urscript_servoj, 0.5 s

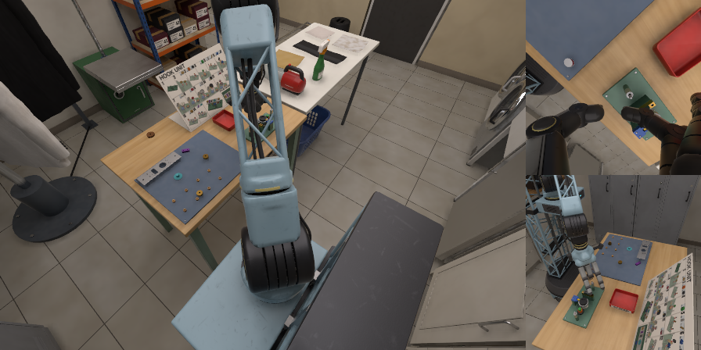R joints 42 41 -7 99 9 40 -9, 536 -501 111, 2 1 -100, 71 -70 1, 25, tips 0 -26 157, 30 123 158, 0 22 160, -30 123 159. Torso joints 579. Base. Camera -15 145 863, 36 -47 -81, -80 -60 0
servoj([0.7352, 0.7123, -0.1158, 1.7278, 0.1496, 0.7043, -0.1621])
rq_move(213)
set_thumb([0.000, -0.026, 0.157])
set_index([0.030, 0.123, 0.158])
set_middle([0.000, 0.022, 0.160])
set_ring([-0.030, 0.123, 0.159])
set_torso([0.579])
set_base([0.000, 0.000, 0.0000])

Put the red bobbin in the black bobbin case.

servoj([0.6300, 0.6489, -0.1037, 2.0035, 0.1369, 0.5006, -0.1227])
rq_move(215)
set_thumb([0.000, -0.025, 0.157])
set_index([0.030, 0.124, 0.157])
set_middle([0.000, 0.023, 0.160])
set_ring([-0.030, 0.123, 0.158])
set_base([0.000, 0.000, -0.0001])
